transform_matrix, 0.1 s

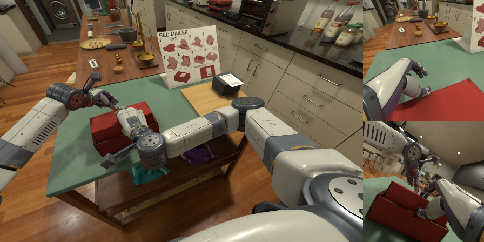R 536 12 895, 64 19 -75, 75 6 66, 33, tips 15 23 124, 24 71 125, 7 72 125, -10 41 66, -21 39 60. L 711 34 857, 4 -53 -85, -100 -8 0, 32, tips 15 -23 125, 24 -70 125, 6 -70 125, -10 -40 66, -22 -39 59. Base. Camera 123 -32 1287, 63 -28 -72, -40 -91 0
right matrix: -0.174 0.751 0.637 0.536 0.979 0.062 0.195 0.012 0.107 0.657 -0.746 0.895; gripper: 0.033; thumb: 0.015 0.023 0.124; index: 0.024 0.071 0.125; middle: 0.007 0.072 0.125; ring: -0.010 0.041 0.066; little: -0.021 0.039 0.060
left matrix: 0.065 -0.997 0.039 0.711 -0.845 -0.076 -0.529 0.034 0.530 0.001 -0.848 0.857; gripper: 0.032; thumb: 0.015 -0.023 0.125; index: 0.024 -0.070 0.125; middle: 0.006 -0.070 0.125; ring: -0.010 -0.040 0.066; little: -0.022 -0.039 0.059
base: 0.000 0.000 0.000

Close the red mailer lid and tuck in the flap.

right matrix: -0.129 0.845 0.518 0.532 0.988 0.065 0.140 0.012 0.084 0.530 -0.844 0.893; gripper: 0.023; thumb: 0.015 0.031 0.123; index: 0.023 0.068 0.125; middle: 0.006 0.069 0.125; ring: -0.010 0.041 0.063; little: -0.021 0.039 0.058
left matrix: 0.064 -0.997 0.040 0.711 -0.846 -0.076 -0.528 0.033 0.530 0.000 -0.848 0.856; gripper: 0.038; thumb: 0.013 -0.017 0.125; middle: 0.006 -0.071 0.125; ring: -0.010 -0.040 0.065; little: -0.022 -0.040 0.058
